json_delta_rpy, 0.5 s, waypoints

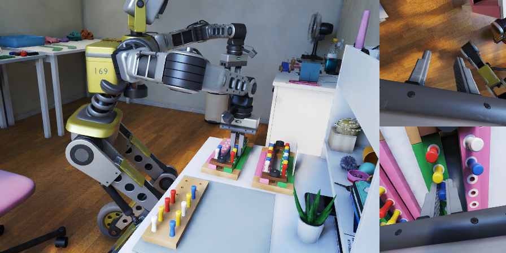R 389 -257 46, 0 0 -100, -92 38 0, 11. L 418 127 182, 0 0 -100, -83 -56 0, 39. Base. Camera 199 -1128 448, 4 94 -35, 100 -2 5

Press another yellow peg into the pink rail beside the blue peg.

{"right": {"position": {"x": 0.0, "y": 0.0, "z": 7.2}, "rotation": {"roll": -0.2, "pitch": 0.1, "yaw": -0.1}, "grip": 0.21}, "left": {"position": {"x": -0.9, "y": -0.2, "z": -0.4}, "rotation": {"roll": -0.4, "pitch": -0.1, "yaw": 0.3}}}
